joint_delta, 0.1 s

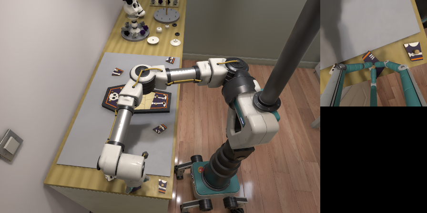R joints 98 1 -93 78 -92 95 140, 496 137 29, 6 -15 -99, -46 87 -16, 7, tips 0 -10 198, 8 5 199, -9 5 198. Torso joints 290. Base. Camera 404 399 920, -4 -59 -80, -100 7 -1

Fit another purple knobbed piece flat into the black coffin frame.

R501501501501501501500510t500520492i475486487m525486488 B500500500
